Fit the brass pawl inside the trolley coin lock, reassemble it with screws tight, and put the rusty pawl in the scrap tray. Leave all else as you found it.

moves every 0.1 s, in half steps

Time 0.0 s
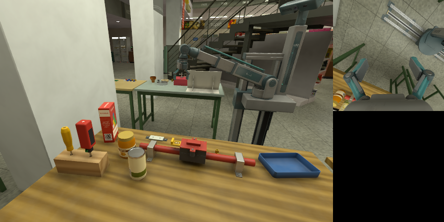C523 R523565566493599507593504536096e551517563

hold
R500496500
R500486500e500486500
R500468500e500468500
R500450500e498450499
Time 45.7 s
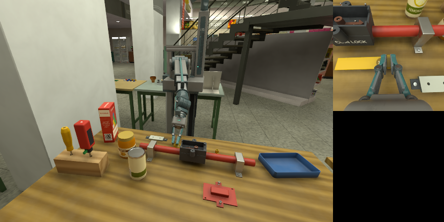C523 R508615421479560423403496523009e520574489

hold
R500500500500500500518
hold
hold
hold
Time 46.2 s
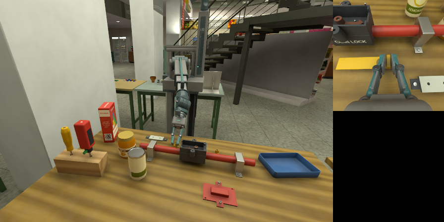C523 R508615421479560423403496523021e520574489

hold
hold
R500496500
R500480500
R500454500
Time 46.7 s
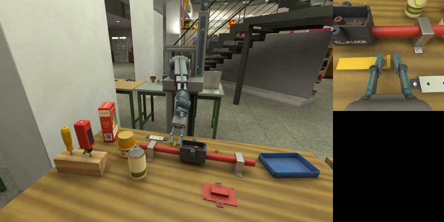C523 R508614421479560423403496523027e520573489

R501416498
R508386491
R535392460504500498500
R565416424510500494500
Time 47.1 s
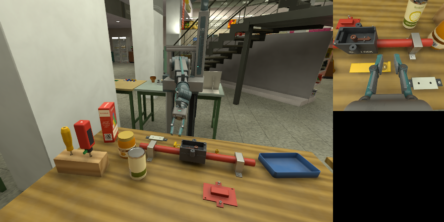C523 R509601420479560423403496523027e521560488

R592454389514500492500
R600482375515502490500
R591508391513500494500
R569526417510500494500
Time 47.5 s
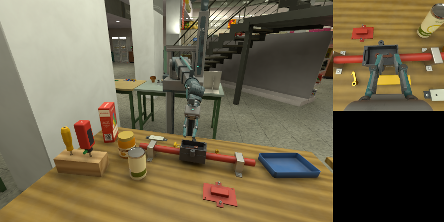C523 R523593403482567428403499523027e533553467

R541540452
R520542477
R506532494
hold
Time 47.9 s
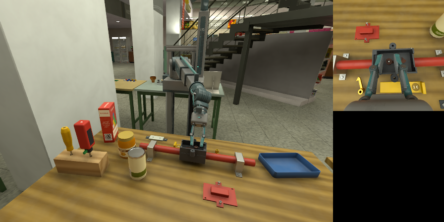C523 R530600395483570430403500523027e537557459

hold
hold
hold
R500500500500500500473
hold
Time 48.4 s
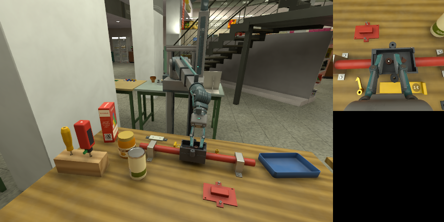C523 R530600395483570430403500523026e537558459

hold
hold
hold
hold
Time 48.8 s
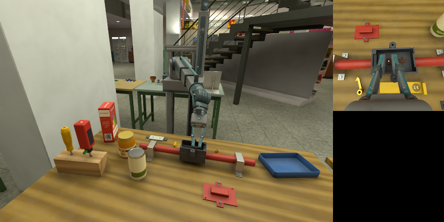C523 R530600395483570430403500523015e537558459

R500494500
R500482500
R503462499
R505438499
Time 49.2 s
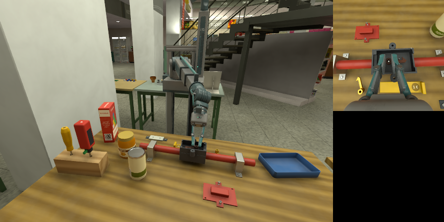C523 R530598395483570430403500523015e537556459

R534436497498498499500
R580452493500494500500
R626476490500488500500
R659492486500486500500
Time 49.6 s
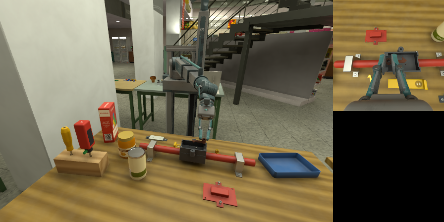C523 R537590394485570430402500521015e545548459

R670500485500484500500
R675502486500484500500
R675502486500484500500
R675502486500484500500
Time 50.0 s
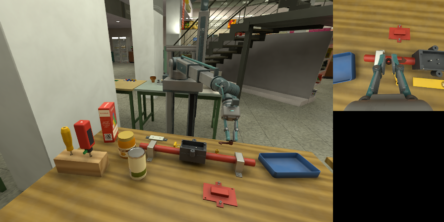C523 R568590391491570429401499512015e566549456

R675500486500484500500
R675502486501482498500
R675502486501484498500
R675502486499484497500
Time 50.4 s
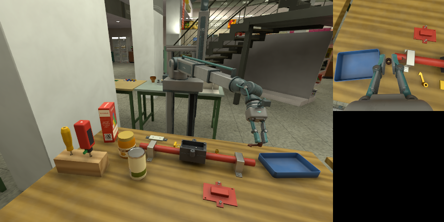C523 R593590389497570429400499504015e588549453

R673508485498484499500
R668522486500484500500
R639554488500486500500
R593592491
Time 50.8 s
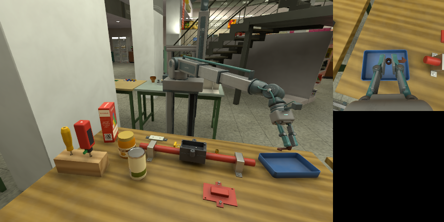C523 R624593386504570428400500494015e610552449

R549612496
R519602499
R506580501
R501558503
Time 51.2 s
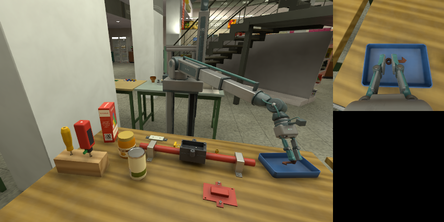C523 R630608386505570428400500492015e615567448

R500538500
hold
hold
hold
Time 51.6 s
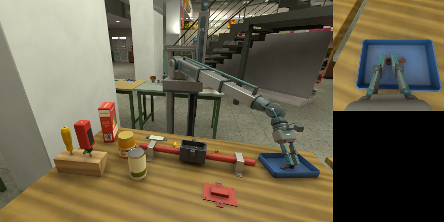C523 R630615386506570428400500492015e615571448

hold
R500500500500500500512
hold
hold
hold
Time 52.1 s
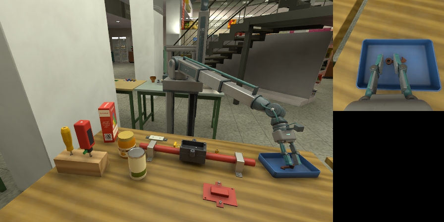C523 R630615386506570428400500492025e615571448

hold
hold
R500488500
R500468500
R485448505504506500500
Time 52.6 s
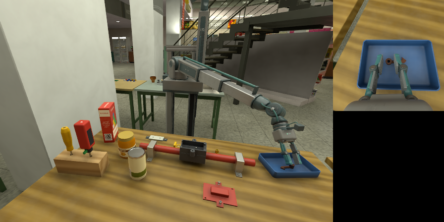C523 R630613386506570428400500492027e615570448

R457436514513516498500
R418444526526534494500
R378462538537552492500
R351484550547564490500
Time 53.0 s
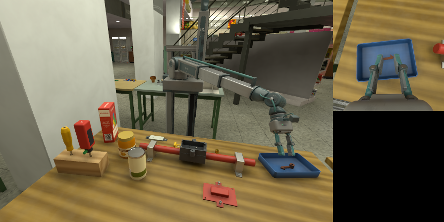C523 R619604389497577437400503508027e609558447

R339496555551570488500
R332500558551572483500
R332500558550572478500
R331500560548572473500
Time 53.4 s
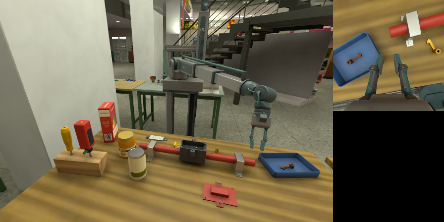C523 R593604399485592465412504546027e592550442

R334500559546572469500
R343506555541570468500
R358516550536564470500
R393532537527548477500
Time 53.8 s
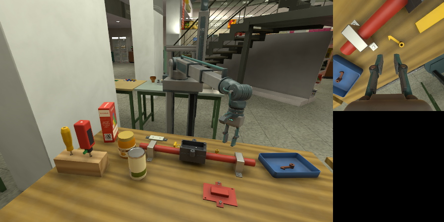C523 R567604408494600492437502578027e564547436

R436546523518530485500
R473544510
R492530502
hold
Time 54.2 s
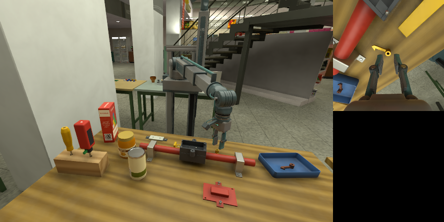C523 R559610411500600500448500585027e554552435

hold
hold
hold
R501512498
R499524497
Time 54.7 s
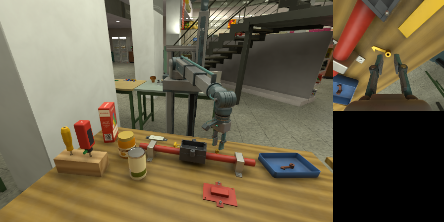C523 R559612411500600500448500585027e554553435

R499532497
R499530497
R499520497
R500512500499498502473
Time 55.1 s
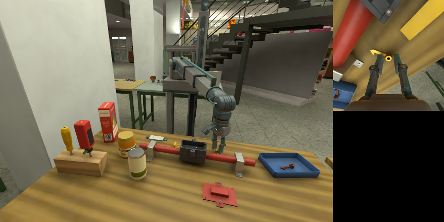C523 R559616410500600501448500585027e554557434

hold
hold
R500500500500500500500
hold
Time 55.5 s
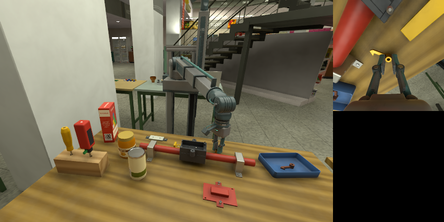C523 R559617410500600500447500585016e554558435

hold
R500496500
R500478500
R500452500
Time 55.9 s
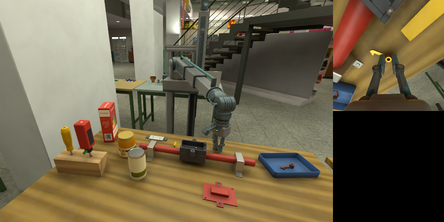C523 R558616410500600500447500585016e554557434

R500410500
R498380499500504500500
R488372493500524500500
R475386488500546500500
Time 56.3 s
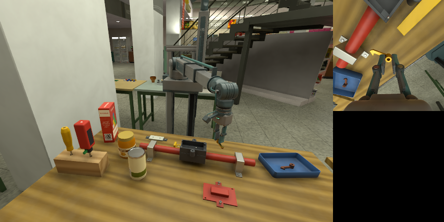C523 R558602410500600500448500586016e554542434

R463424481500568500500
R457458475500580500500
R453482473500588500500
R453494473500590500500
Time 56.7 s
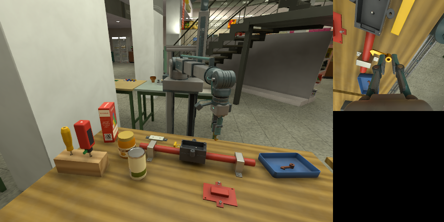C523 R552590406500600500489500599016e548533431

R453498473500590500500
R452498475500590500500
R452498475500590500500
R452498475500592500500
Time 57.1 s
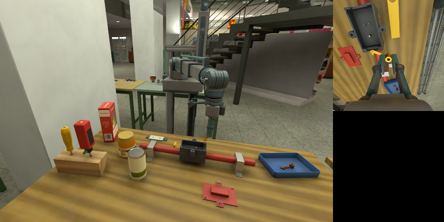C523 R545589402500600500534500594016e541533427

R453498473500592500500
R452498472500592500500
R453496473499590502500
R452498475499588502500
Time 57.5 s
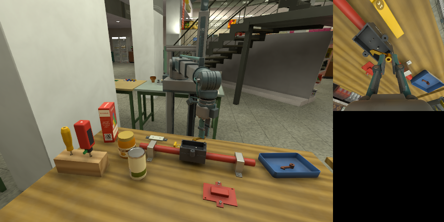C523 R537589398500600500576499565016e534533422

R457510478499578502500
R464526482500564500500
R479542488500542500500
R490546494
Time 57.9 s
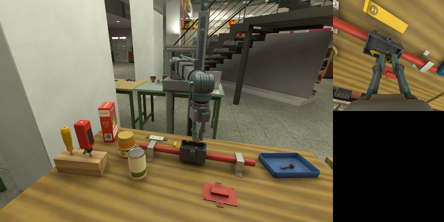C523 R530592394500600500597500525016e529536419

R497534498
hold
R500506500
hold
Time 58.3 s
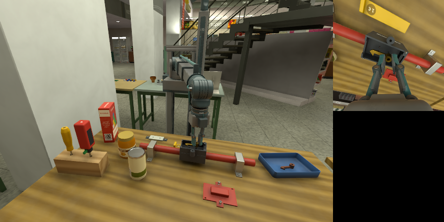C523 R529596394500600500598500521016e529539419

hold
R500502500
R499506502500498500500
R499508502
R499512502
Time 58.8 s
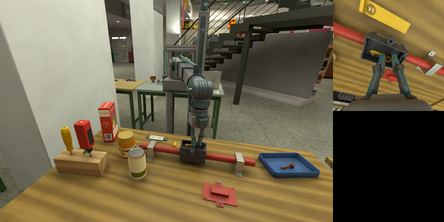C523 R529597394500600500597500522016e529540419

R499512502
R499512502
R500512500
R500512500
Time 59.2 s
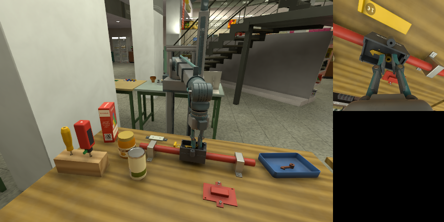C523 R529599394500600500597500522016e529542419

R502512501
R502512501
R500510500
hold
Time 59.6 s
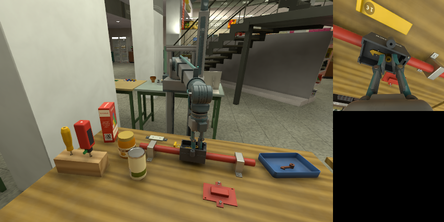C523 R529601394500600500597500522016e529544419

hold
hold
R500502500500500500510
R500502500500500500507
hold
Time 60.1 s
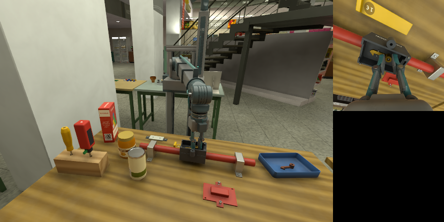C523 R529602394500600500597500522021e529544419

hold
R500496500500500500504
R500478500
R499458502500496500500
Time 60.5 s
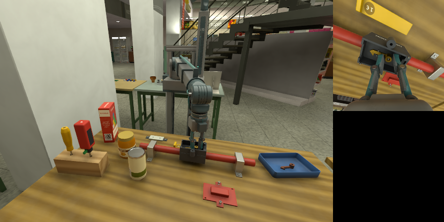C523 R529601394500600500597500522024e529544419

R496442507505482503500
R491438516510464506500
R484456523517444510500
R480478530520428514500
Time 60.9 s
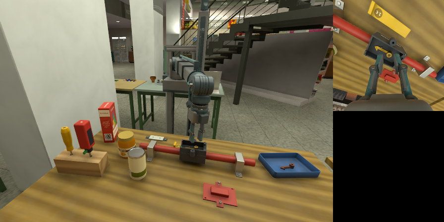C523 R528592396497600504592501538027e529536419

R475494534523420516500
R475502534522416517500
R475504534520416521500
R475504534518416524500
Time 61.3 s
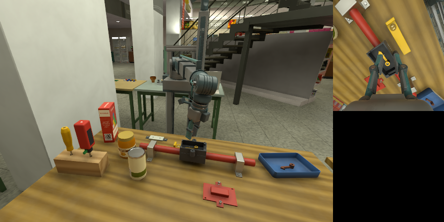C523 R524591402483598512566502576027e532536420

R475502534515416525500
R474502533512416528500
R473504531509416528500
R475504532505416528500
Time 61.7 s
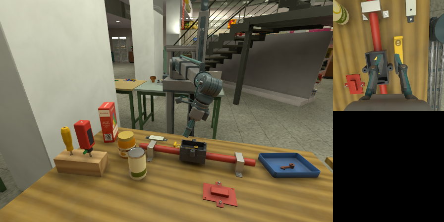C523 R520592407464593506523502597027e538539429

R476504530502414529500
R476502530497414529500
R476502530495416529500
R478502529491416527500
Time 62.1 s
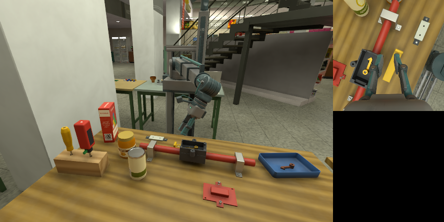C523 R516593412453587489480502598027e541543445

R478502529489416526500
R478502529487416527500
R478502529483416525500
R481502528482416524500
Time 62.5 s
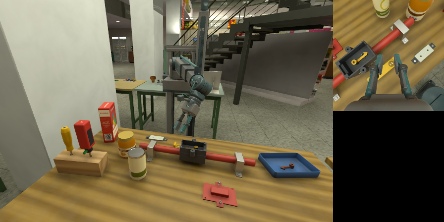C523 R512593417453577456433501574027e537548466

R481506528481416521500
R483518529479418520500
R486546524481430517500
R489576519486446513500
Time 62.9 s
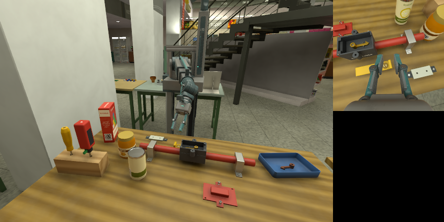C523 R509596421471566431407498536027e525555485

R494584510492468507500
R497574505
R499548502
hold
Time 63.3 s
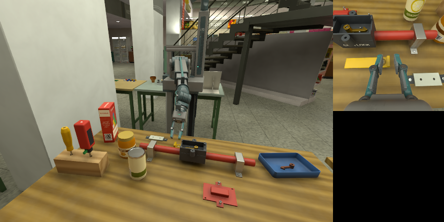C523 R509608423480563425403496523027e521567490

hold
hold
hold
R500510493
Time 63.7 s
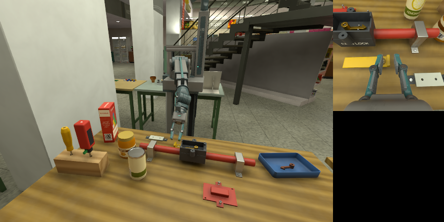C523 R508609423480563425403496523027e521568490

R498522487500502500500
R496532486
R498532492
R499522497
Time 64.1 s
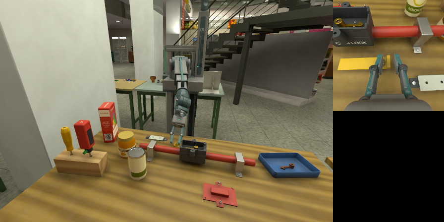C523 R508614421479563425403496524027e521571488

hold
hold
hold
R500500500500500500473
hold
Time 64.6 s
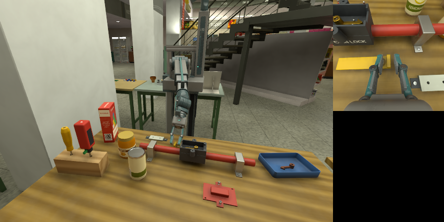C523 R508615421479563425403496524027e521572488

hold
hold
hold
hold
